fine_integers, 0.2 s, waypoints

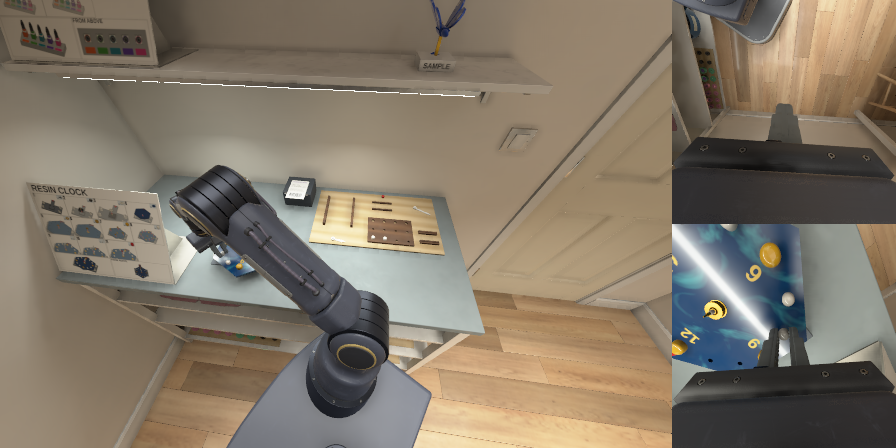R 585 -182 53, 0 0 -100, 5 100 0, 13. L 171 380 252, 1 0 -100, -48 88 0, 0. Base. Head -54 49. Camera 19 -63 686, 39 -53 -75, -81 -59 0
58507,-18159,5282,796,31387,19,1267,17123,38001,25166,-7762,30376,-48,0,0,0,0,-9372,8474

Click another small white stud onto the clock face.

58549,-18071,4982,793,31404,31,0,17130,38014,25138,-7760,30373,-34,0,-4,-1,-1,-9348,8474
